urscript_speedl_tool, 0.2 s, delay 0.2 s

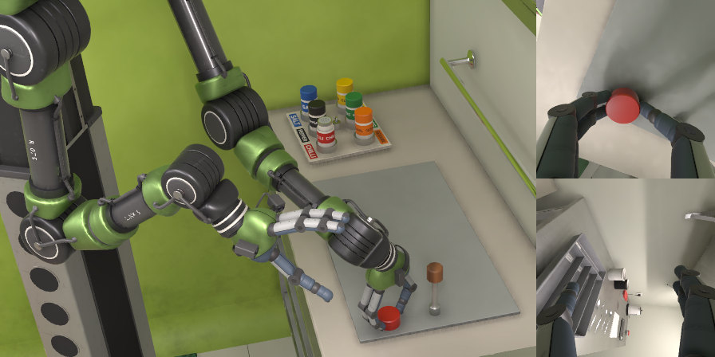R 4 841 999, 91 20 -36, 19 -98 -8, 126, tips 0 -75 146, 12 74 147, -12 74 147. L 111 1215 1264, 0 100 0, 84 0 55, 35, tips 0 24 144, 12 -27 146, -12 -28 146. Base. Camera 1246, -6 57 82, 99 10 0

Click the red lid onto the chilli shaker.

speedl(in_tool([0.000, 0.000, 0.000, 0.00, 0.00, 0.00]), a=5) # right
rq_move(0) # right
set_thumb([0.000, 0.000, 0.000]) # right
set_index([0.000, 0.000, 0.000]) # right
set_middle([0.000, 0.000, 0.000]) # right
speedl(in_tool([0.207, 0.110, -0.048, 0.00, -0.01, -0.31]), a=5) # left
rq_move(215) # left
set_thumb([0.000, 0.000, 0.000]) # left
set_index([0.000, 0.000, 0.000]) # left
set_middle([0.000, 0.000, 0.000]) # left
set_base([0.000, 0.000, 0.00])
